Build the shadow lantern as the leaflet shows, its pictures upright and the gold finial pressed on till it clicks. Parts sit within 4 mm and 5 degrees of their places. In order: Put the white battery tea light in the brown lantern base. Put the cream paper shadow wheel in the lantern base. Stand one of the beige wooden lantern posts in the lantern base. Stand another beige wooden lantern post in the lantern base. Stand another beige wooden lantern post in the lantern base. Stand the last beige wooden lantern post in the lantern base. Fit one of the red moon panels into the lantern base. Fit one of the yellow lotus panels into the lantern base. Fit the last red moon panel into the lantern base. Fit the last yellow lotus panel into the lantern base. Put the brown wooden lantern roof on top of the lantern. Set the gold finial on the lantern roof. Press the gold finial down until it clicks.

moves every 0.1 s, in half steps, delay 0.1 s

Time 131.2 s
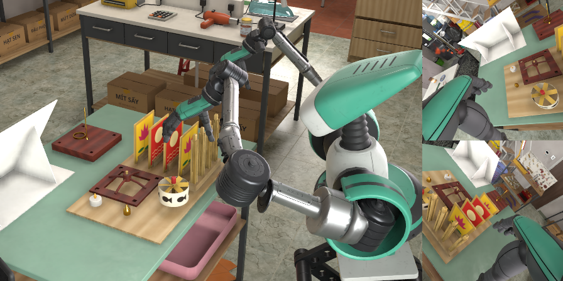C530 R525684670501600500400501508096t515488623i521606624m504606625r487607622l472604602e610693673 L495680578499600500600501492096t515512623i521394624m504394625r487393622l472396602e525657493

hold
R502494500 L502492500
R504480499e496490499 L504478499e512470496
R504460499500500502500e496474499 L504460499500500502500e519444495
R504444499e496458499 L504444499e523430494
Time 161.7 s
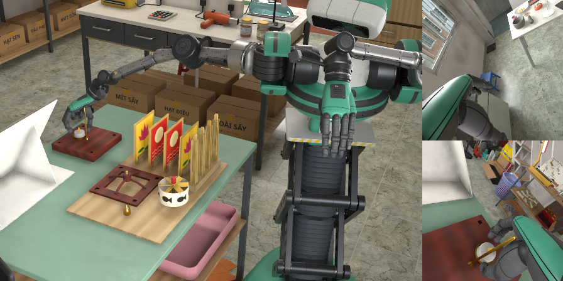C530 R390743696496600491401495488046t515516624i524577625m507577626r490540565l478540558e491662689 L575654534500600500508500600096t515512623i521394624m504394625r487393622l472396602e660625575

R502400500r500500501
R500390498l501499501
R500388498
R500392500498500500500
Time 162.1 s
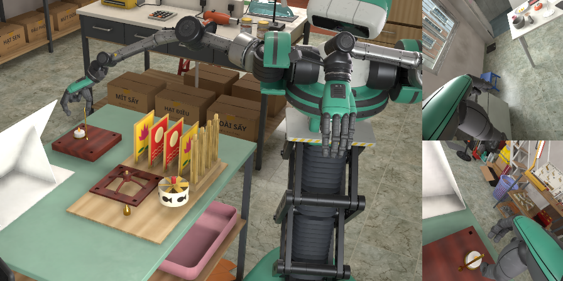C530 R391724696496600491401495488046t515516624i524577625m507577626r490540566l479539559e493646692 L575654534500600500508500600096t515512623i521394624m504394625r487393622l472396602e660625575

R500408500
R502430500
R502460500
hold
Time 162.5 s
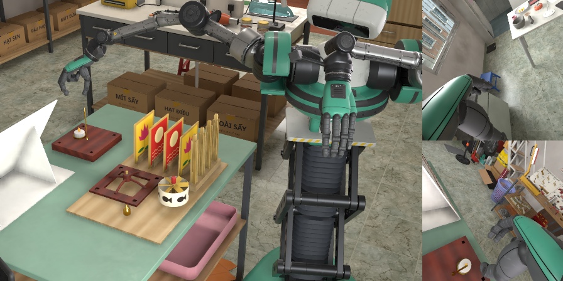C530 R391706696496600491401495488046t515516624i524577625m507577626r490540566l479539560e496635692 L576654534500600500508500600096t515512623i521394624m504394625r487393622l472396602e660625575

hold
hold
R500500500
hold
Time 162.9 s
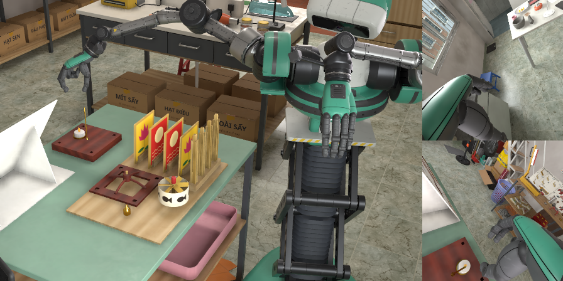C530 R391704696496599491401495488046t515516624i524577625m507577626r490540566l479539560e496634692 L575654534500600500508500600096t515512623i521394624m504394625r487393622l472396602e660625575

B499501500
B497501500
B494502500
B492503500
B491504500
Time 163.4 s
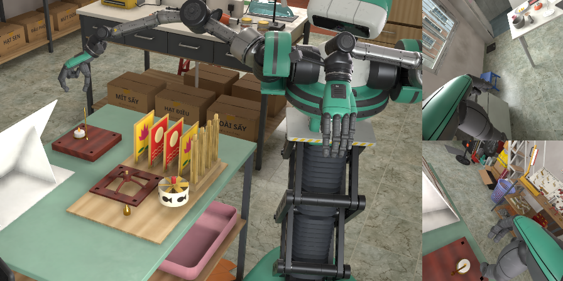C530 R391704697496599491401495488046t515516624i524577625m507577626r490540566l479539560e496634693 L576654535500600500508500600096t515512623i521394624m504394625r487393622l472396602e661625576

B491504500
B492503500
B494503500
B496502500
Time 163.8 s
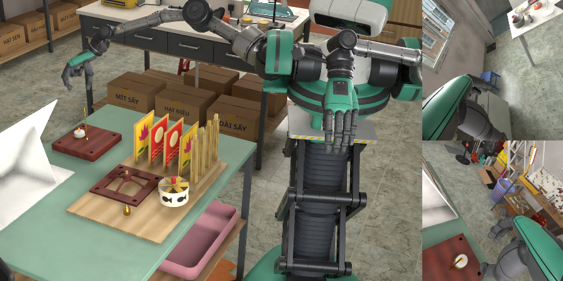C530 R393704701496599491401495488046t515516624i524577625m507577626r490540566l479539560e498634696 L578654539500600500508500600096t515512623i521394624m504394625r487393622l472396602e663625579

hold
hold
hold
hold
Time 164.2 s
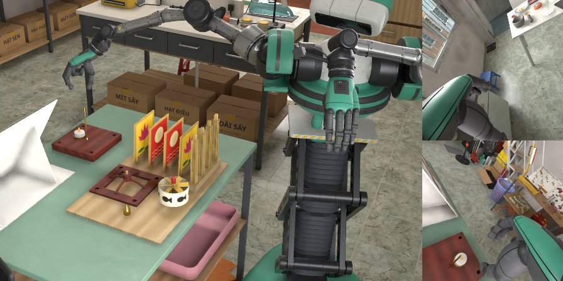C530 R394704702496599491401495488046t515516624i524577625m507577626r490540566l479539560e499634697 L578654540500600500508500600096t515512623i521394624m504394625r487393622l472396602e663625580

hold
hold
hold
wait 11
R513502478t500504500i500496500m500496500
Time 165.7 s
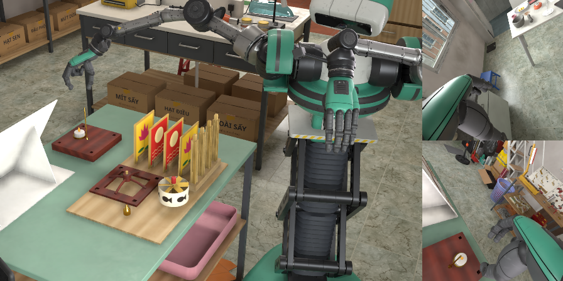C530 R394704702496599491401495488046t515516624i524577625m507577626r490540566l479539560e499634697 L578654540500600500508500600096t515512623i521394624m504394625r487393622l472396602e663625580

R529506453t500505500i500495500m500495500
R544512424502500500500i500495500m500494500e519430479
R556514408t500504500i500496500e515420457
R562516399504500497500t500502500i499499500m500498499l500500499e511422442
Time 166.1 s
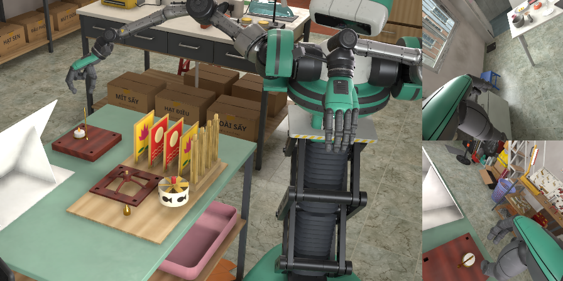C530 R398705693496599491401495489037t515520624i524573625m507572626r490540566l479539560e501626696 L578654540500600500508500600096t515512623i521394624m504394625r487393622l472396602e663625580

R562518399t501508499i499496500m500496499r500500498l500501498e510432438
R563518401502500498500t501500500i500499500m500499500r500501500l500501500e510442440
R567520404502500498500t500505499i500496499m500497499r500500499l500500499e511452443
R570518405502500498500t500498501i500501500m500502501r500500501l500500501
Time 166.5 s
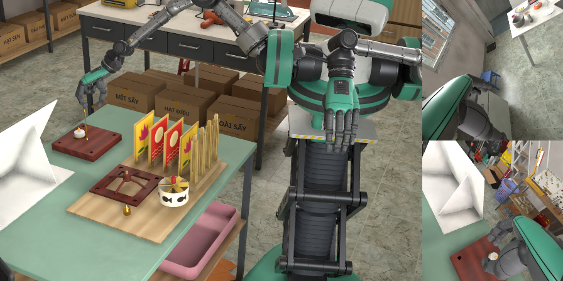C530 R411709673496600493401496489028t515525624i523569625m506568625r490540565l479540559e504611683 L578654539500600500508500600096t515512623i521394624m504394625r487393622l472396602e663625580

R572518405502500498500
R574518407l500500501
R576518408502500498500t500499500m500501500
R579518414502500498500e513476453
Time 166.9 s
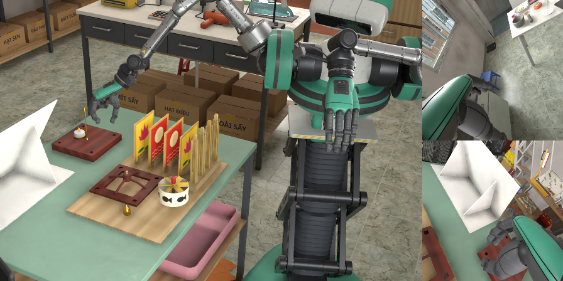C530 R425712654497600495401496490031t515524625i523570625m507570626r490540566l479539560e506603672 L578654540500600500508500600096t515512623i521394624m504394625r487393622l472396602e663625580

R580518418502500498500e513482466
R584518421502500498500e512488476
R589518423e508494485
R592518428502500498500e501500506
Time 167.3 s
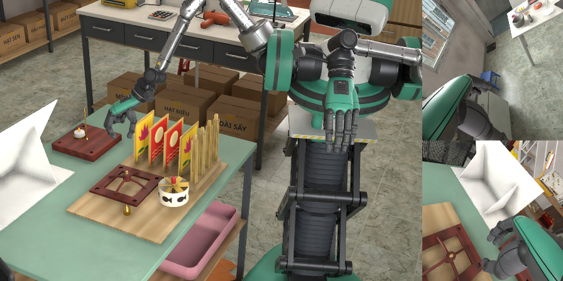C530 R441716637498600496401498490032t515523624i523570625m507570625r490540566l479539560e509599663 L578654540500600500508500600096t515512623i521394624m504394625r487393622l472396602e663625580

R594518432502500498500e488512526
R597518435502500498500e476528538
R597518437502500498500e464542538
R597518437504500497500e458546515
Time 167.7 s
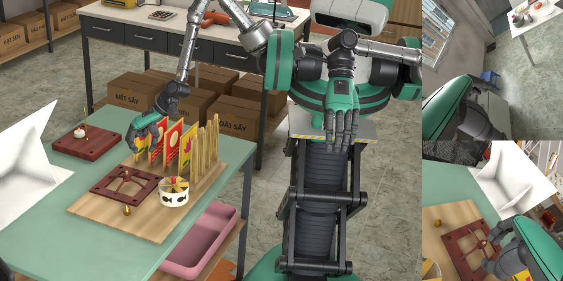C530 R460720622499600498400498490032t515523624i523570625m507570625r490540566l479539560e507601667 L578654540500600500508500600096t515512623i521394624m504394625r487393622l472396602e663625580

R595518438e457544487
R580516446e463538474
R560512460
R533506478
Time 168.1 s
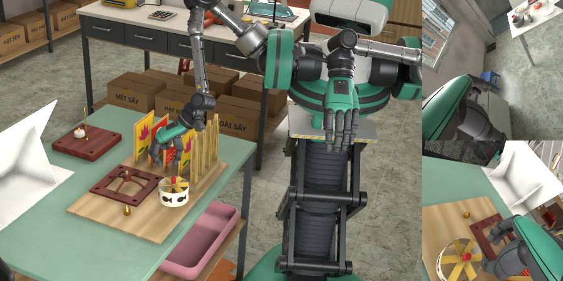C530 R479723610499600500400499490032t515523624i523570625m507570625r490540566l479539560e499610667 L578654540500600500508500600096t515512623i521394624m504394625r487393622l472396602e663625580

hold
hold
hold
R499514492
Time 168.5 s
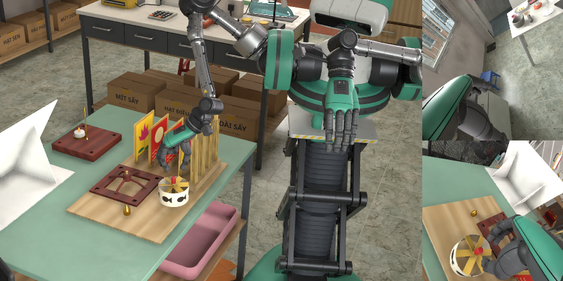C530 R483724607500600500400500490032t515523624i523570625m507570625r490540566l479539560e497612665 L578654540500600500508500600096t515512623i521394624m504394625r487393622l472396602e663625580

R498528488502500500500t500503500i500498500m500497500
R498536490i500499500m500498500
R497534494t500509498i500496499m500496498r500500498l500500498
R500530498t500501500i500499500m500499500r499500500l501500500
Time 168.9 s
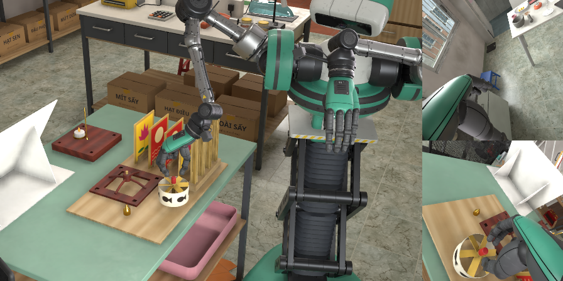C530 R483729605500600501400500490028t515525624i523569625m507569625r490540566l479539560e493617663 L578654540500600500508500600096t515512623i521394624m504394625r487393622l472396602e663625580

R500522500t500506498i500497499m500496499r500500499l500500499
R500510502t500498501i500500501m500500501r500500501l500500501
Rt500502500i500499500m500499500
R500500500t500508498i500496499m500497499r500501498l500500498
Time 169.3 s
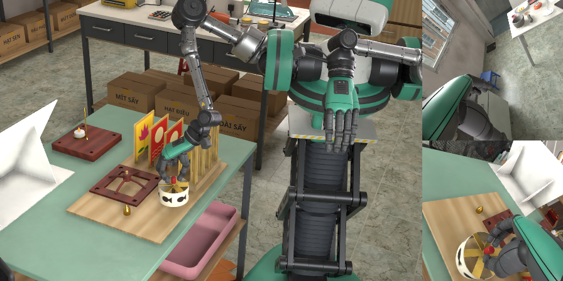C530 R483734605500600500400500490020t515530623i523566625m506566625r490540565l479539559e491621661 L578654540500600500508500600096t515512623i521394624m504394625r487393622l472396602e663625580

Rt500501500i500499500m500499500r500501500l501500500
Rt500504499i500498499m500497499r500500499l501500499
Rt500498502i500498501m500497501r500499502l500500502
Rt500500502l500500501
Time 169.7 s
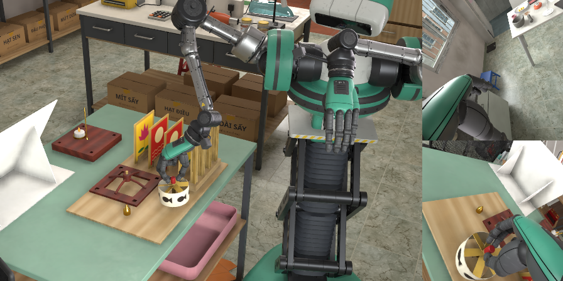C530 R483734605500600500400500490016t515533623i523565625m507564624r490541565l479539559e490622661 L578654540500600500508500600096t515512623i521394624m504394625r487393622l472396602e663625580

Rt500501501i500498501m500497501r500500501
Rt500504500i500495500m500495500
Rt500506500i500495500m500495500
Rt500503500i500495500m500499500
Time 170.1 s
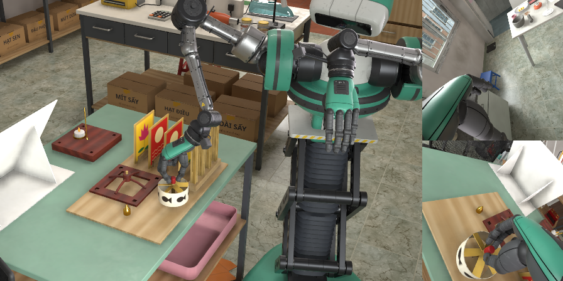C530 R483734605500600500400500490012t515534625i523561626m507560625r490540566l479539560e490622661 L578654540500600500508500600096t515512623i521394624m504394625r487393622l472396602e663625580

Rt500499500i500495500
Rt500504499i500499500m500497499
Rt500511497i499497499m499494498r500500499l500500499
Rt501517495i499496498m499492497r500500497l500500497
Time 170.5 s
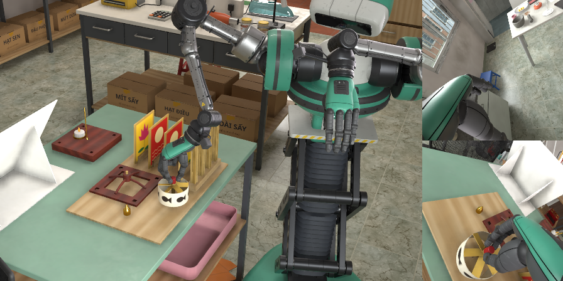C530 R483734605500600500400500490009t515534625i524557626m507559626r490540566l479539560e490622661 L578654540500600500508500600096t515512623i521394624m504394625r487393622l472396602e663625580

Rt501515495i499495497l501500497
Ri499494497r500500497
R500498500i499493498m500492497r500500497l501501498
R500492500m500491496l500500498
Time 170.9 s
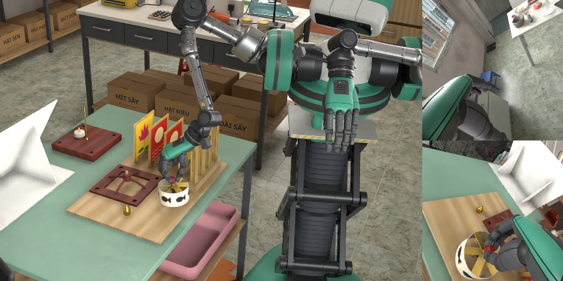C530 R483734605500600500400500490006t515537624i524557625m506559626r490540563l479539557e490622661 L578654540500600500508500600096t515512623i521394624m504394625r487393622l472396602e663625580

R500482500t501514495r500500497l500500498
R500462500r500500497l500500498
R502444502t501515495l500501498
R500434500i498493497r500501497l500501498
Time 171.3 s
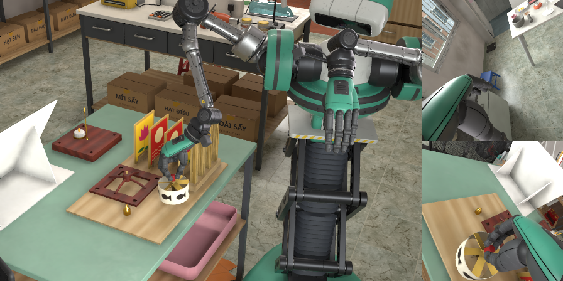C530 R483730605500600501400500490006t516537624i524557626m506559626r491540560l479540554e492619662 L578654540500600500508500600096t515512623i521394624m504394625r487393622l472396602e663625580

R502434500l500501498e541448526
R500444500t501516495m500490496e534460523
R500458502t501516494r499501499l500501499e521480527
R500478500t501517494l500501499
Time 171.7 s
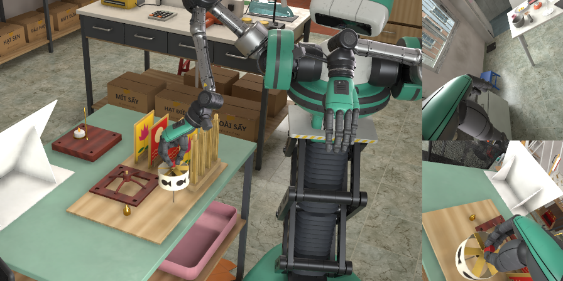C530 R483717605500600500400500490006t515537625i524556625m506558626r491541557l478541552e500609667 L578654540500600500508500600096t515512623i521394624m504394625r487393622l472396602e663625580

Rm499490495r499501499
R500500500r500502499
Ri498492497
R500498500t501518493 L502498500
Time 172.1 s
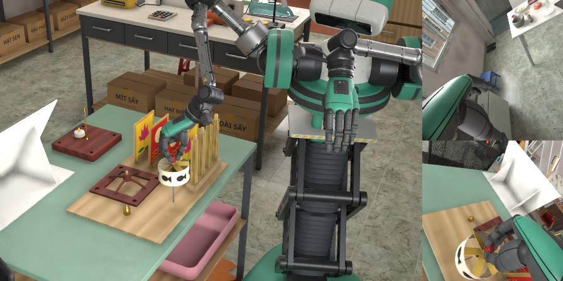C530 R483715605500600500400500490005t515537625i524557625m506558626r490542556l478542551e501608670 L578654540500600500508500600096t515512623i521394624m504394625r487393622l472396602e663625580

R500488500e492506515 L500486502e501488504
R500470500498500500500e482504529 L501470504e499468508
R500454502e479494534 L499452504498500500500e498450512
R498444502e482484529 L499442504e498442514
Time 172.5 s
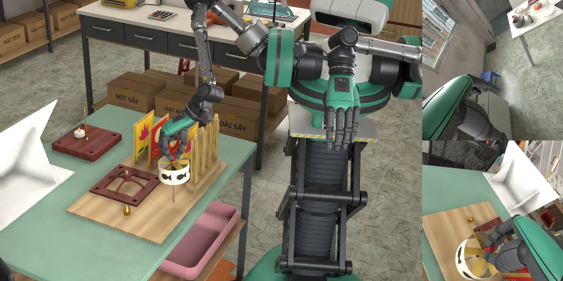C530 R483712605500600500400500490005t515537624i523557625m506558626r490543556l478542551e500609673 L579651540500600500508500600096t515512623i521394624m504394625r487393622l472396602e663622581

R500448502e485480521 L500448502e498448512
R500454500e486480514 L502456498e498452511
R502460498e486480510 L501462496e499454508
R500468498e483482505 L499470496502500500500e499458506
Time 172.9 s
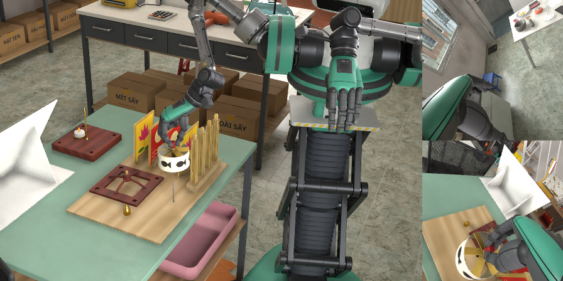C530 R483701606500600500400500490005t515537624i523557625m506558626r490543556l478542551e497605678 L578640540500600499508501600096t515512623i521394624m504394625r487393622l472396602e663611584

R500482500e484490499 L500484498e500472502
Re491498497
hold
hold
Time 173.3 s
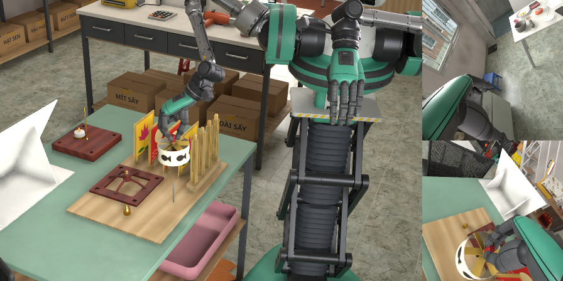C530 R483697605500600500400500490005t515537624i523557625m506558626r490543556l478542551e494602679 L578636540500600500508500600096t515512623i521394624m504394625r487393622l472396602e663605584

hold
R493476507500502500500
R481458519500504500500 L500498502
R457462546500508500500
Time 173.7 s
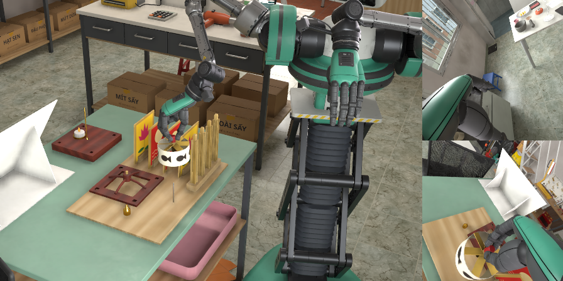C530 R482696605500600500400500491005t515537624i523557625m506558626r490543556l478542551e495602679 L578637539500600500508500600096t515512623i521394624m504394625r487393622l472396602e663606584

R436480569502512500500
R422492582502514500500
R418498582500516502500
R418500582500516502500
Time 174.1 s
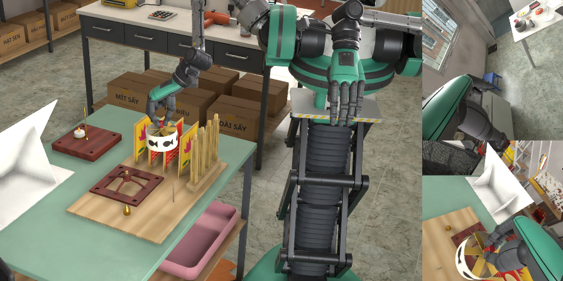C530 R471691618500600501400500498005t515537624i523557625m506558626r490543556l478542551e504595689 L579637540500600500508500600096t515512623i521394624m504394625r487393622l472396602e663606584

R420500582500514502500
R420498582502514502500
R421498584502516502500t500517494m500489495
R418498582500516502500
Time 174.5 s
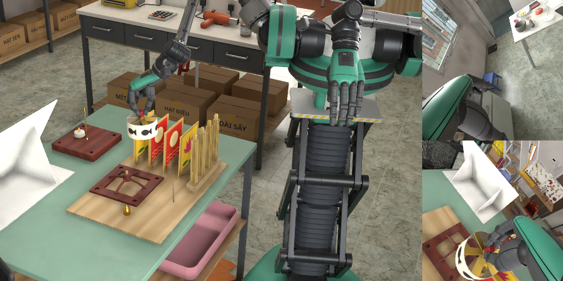C530 R454691635499600501400499508005t515537624i523557625m506558626r490543556l478542551e510592694 L578637540500600500508500600096t515512623i521394624m504394625r487393622l472396602e663606584

R418500582500514502500
R418500582502514502500
R420498582502516502500
R420498582500516502500
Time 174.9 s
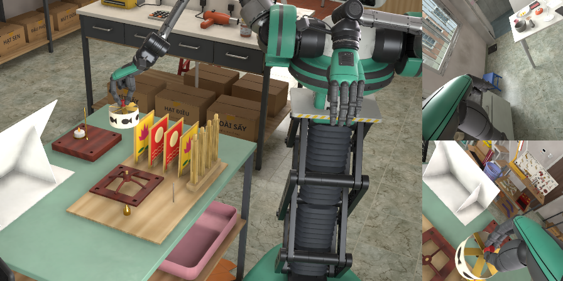C530 R438691652499600502402499519006t515537625i523556625m507558626r490543556l478542551e511592696 L578637540500600500508500600096t515512623i521394624m504394625r487393622l472396602e663606584

R420498582500514502500
R420500582500514502500
R421500584503516504500
R418500582501516504500
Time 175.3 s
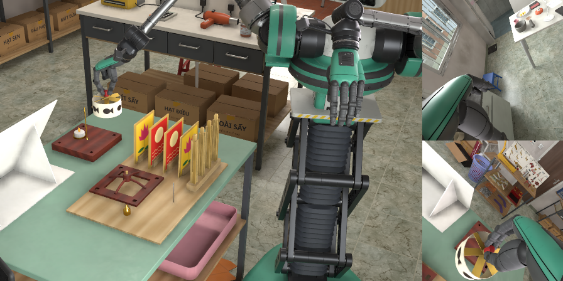C530 R422691669499600502404498529006t515537625i523556625m507558626r490543556l478542551e508596696 L578637540500600500508500600096t515512623i521394624m504394625r487393622l472396602e663606584

R418500582500514502500
R420504580500514502500
R427510575502514502500
R451526549502510502500
